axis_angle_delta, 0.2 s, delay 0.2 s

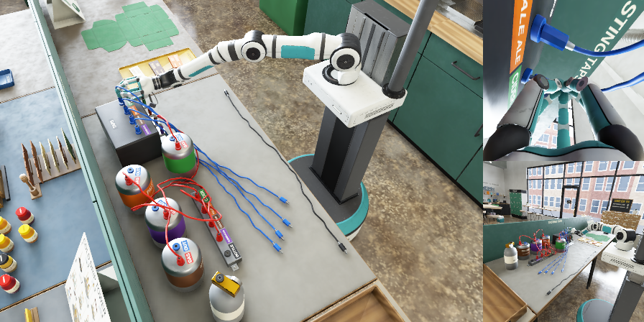R 883 -442 215, 100 -7 1, -4 -47 88, 8, tips 0 -10 145, 5 -1 142, 9 8 145, -8 10 146, -12 -2 144. Base. Camera 1008 910 1285, -30 -56 -78, -88 47 0

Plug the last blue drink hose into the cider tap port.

position: 0.0 0.1 -1.1; rotation: -0.08 1.00 -0.01 3.7; gripper: 0.9; thumb: 0.0 1.7 -1.2; index: -1.9 0.6 -1.6; middle: -1.8 -2.0 -2.0; ring: 1.7 -2.3 -2.0; little: 2.4 0.6 -1.8
base: 0.0 0.0 0.0
